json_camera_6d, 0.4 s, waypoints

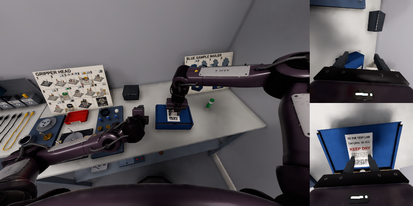R 120 67 645, 0 65 76, 100 1 -1, 40. L -72 63 565, 2 -16 99, 1 -99 -16, 80. Base. Head 0 49. Camera 625, 0 -66 -75
{"right": {"position": [0.120, 0.067, 0.645], "rotation": [0.013, -0.756, 0.655, 1.000, 0.012, -0.006], "gripper": 0.040}, "left": {"position": [-0.072, 0.063, 0.565], "rotation": [-1.000, -0.009, 0.016, 0.006, -0.987, -0.159], "gripper": 0.080}, "base": [0.000, 0.000, 0.000], "head": [0.001, 0.852]}

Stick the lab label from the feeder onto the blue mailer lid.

{"right": {"position": [0.119, 0.070, 0.644], "rotation": [0.012, -0.753, 0.658, 1.000, 0.012, -0.006], "gripper": 0.040}, "left": {"position": [-0.072, 0.062, 0.566], "rotation": [-1.000, -0.008, 0.017, 0.005, -0.987, -0.158], "gripper": 0.080}, "base": [0.000, 0.000, 0.000], "head": [-0.001, 0.850]}
